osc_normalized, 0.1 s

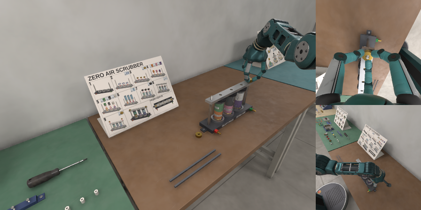R 503 -346 971, 0 0 -100, -93 38 0, 20, tips 0 -20 152, 14 8 151, -15 9 151. Base. Camera 109 435 1336, 72 -44 -53, -56 -82 -8

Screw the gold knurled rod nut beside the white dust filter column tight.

[0.000, 0.000, 0.000, 0.004, 0.002, -0.012, 0.94, 0.000, 0.000, 0.000, 0.000, 0.000, 0.000, 0.000, 0.000, 0.000, 0.000, 0.000, 0.000]
